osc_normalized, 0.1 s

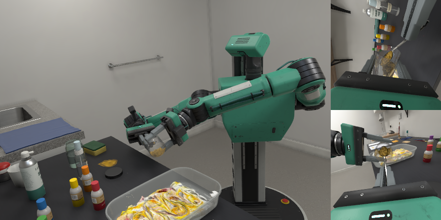R 454 -456 92, 88 46 -13, 46 -89 -1, 7. L 529 -421 122, 56 -74 -37, -23 29 -93, 57. Camera 1289 -248 480, -94 -15 -29, -12 99 -10

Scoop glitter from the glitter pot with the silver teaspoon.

[-0.020, -0.009, 0.028, -0.053, 0.098, 0.000, 1.00, 0.000, 0.000, 0.000, 0.000, 0.000, 0.000, 0.27]
